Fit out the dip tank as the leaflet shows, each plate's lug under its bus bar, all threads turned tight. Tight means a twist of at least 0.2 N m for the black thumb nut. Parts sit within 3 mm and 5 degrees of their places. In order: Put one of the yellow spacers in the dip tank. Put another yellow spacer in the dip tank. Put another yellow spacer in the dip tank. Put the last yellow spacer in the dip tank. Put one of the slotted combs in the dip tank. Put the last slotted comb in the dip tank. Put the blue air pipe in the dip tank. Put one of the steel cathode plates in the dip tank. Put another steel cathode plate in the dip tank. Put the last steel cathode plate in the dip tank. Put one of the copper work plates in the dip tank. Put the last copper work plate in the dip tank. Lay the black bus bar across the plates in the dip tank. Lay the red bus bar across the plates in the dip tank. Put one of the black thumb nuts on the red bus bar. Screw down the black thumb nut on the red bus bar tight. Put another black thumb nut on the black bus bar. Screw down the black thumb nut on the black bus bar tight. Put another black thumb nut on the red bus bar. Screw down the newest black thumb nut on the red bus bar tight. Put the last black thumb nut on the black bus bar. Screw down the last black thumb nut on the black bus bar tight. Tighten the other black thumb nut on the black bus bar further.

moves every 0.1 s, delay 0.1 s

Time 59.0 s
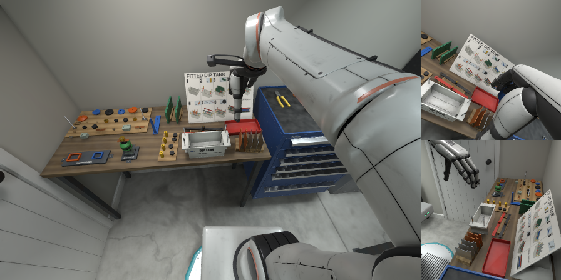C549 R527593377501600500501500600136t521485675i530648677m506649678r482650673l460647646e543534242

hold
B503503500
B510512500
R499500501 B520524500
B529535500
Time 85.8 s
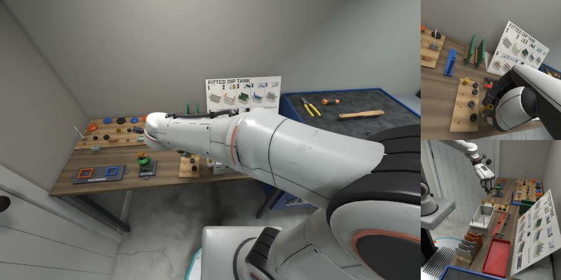C549 R483637357499600500538500592006t522551676i534578678m509579678r486558582l470558575e543532258

R555479521501495499500r499502498l500501498
R558483521501495499500
R560486520501495499500
R561491518501495499500
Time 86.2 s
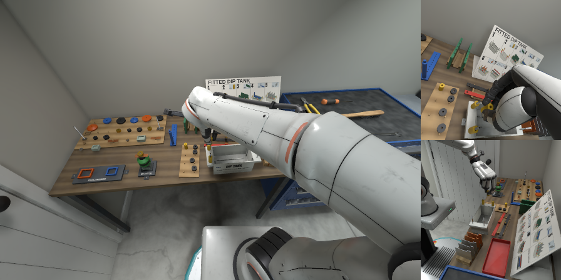C549 R506627365499600499530501595005t522551676i534578678m509579678r486560580l469560572e548533246

R561497516501496499500
R562502515501496499500
R561505513501496499500
R557507511501496499500
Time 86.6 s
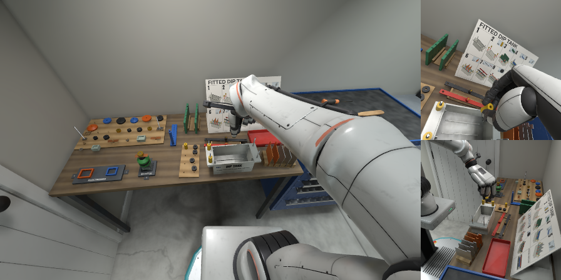C549 R532625372499600499523501597005t522551676i534578678m509579678r486560580l469560572e543534241

R549507510502497499500
R535506507501498499500
R522505504
R510504501
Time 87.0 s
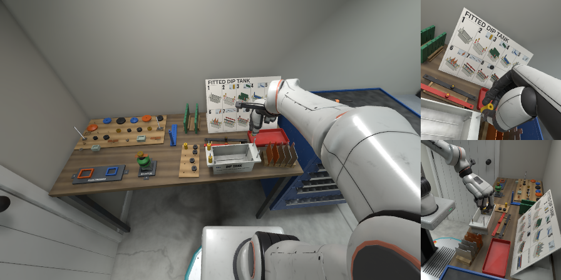C549 R553628376499600500517500598005t522551676i534578678m509579678r486560580l469560572e539533246

R503501500501500499500
Rt501513496i498493498m500492496r500501499
Rt500510497i499495498m500494497
hold
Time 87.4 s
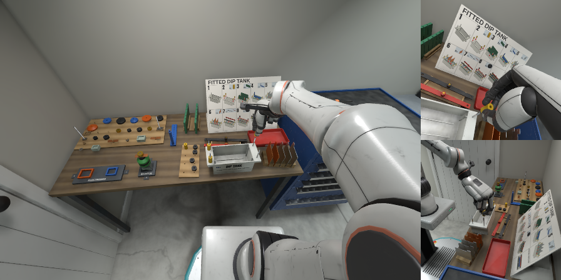C549 R555629377500600500517500599005t522551676i534578678m509579678r486560580l469560572e539533247

hold
hold
R500501499
hold
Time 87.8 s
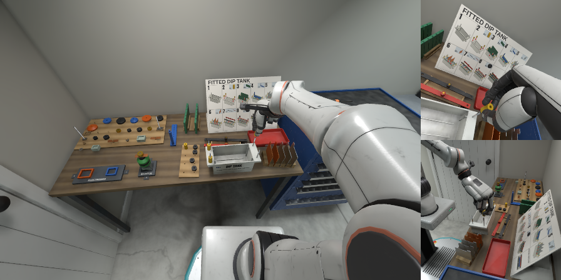C549 R555629377500600500517500599006t522551676i534578678m509579678r486561579l469560572e539533247

hold
R500499500
hold
R500501499500500498500
R499504499500500496500
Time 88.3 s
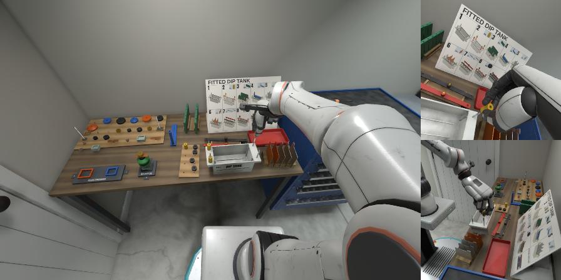C549 R555629377500600500517500599006t522551676i534578678m509579678r486561579l469560572e539533247

R498505499500500496500
R499505499500500497500
R500506499
R500506500
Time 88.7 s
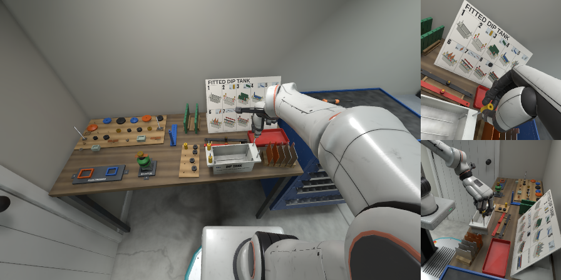C549 R555631376505600500517499599006t522551676i534578677m509579678r486561579l469560572e539533247

R500508500
R501511499
R501516499
R500520500
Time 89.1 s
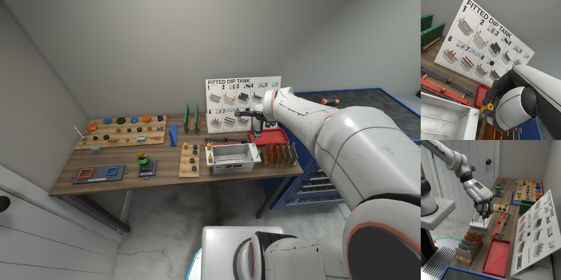C549 R555635376506600500517499599006t522551676i534578677m509579678r486561579l469560572e540533248

R500522499m499493496
R500520499
R501516499t501511496m500492496
R501511499t501511497m500493497
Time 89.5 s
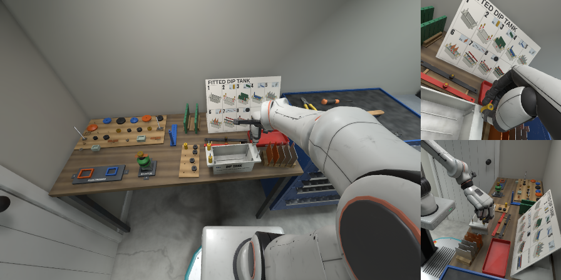C549 R555643376506600500517499599006t522551676i534578677m508579677r486561579l469560572e540532253

R501506500
Rt500511497
hold
hold
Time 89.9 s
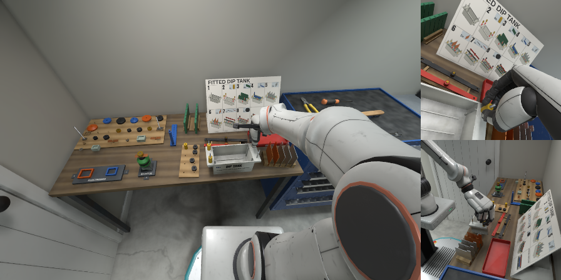C549 R555648376506600500517499599006t522551676i534578677m509579677r486561579l469560572e540532255

hold
Rt500508498i499497499m500495498
Rt500503499i500499499m500498499
Rt500499500i500501500m500501500
Rt500499500i500501500m500501500
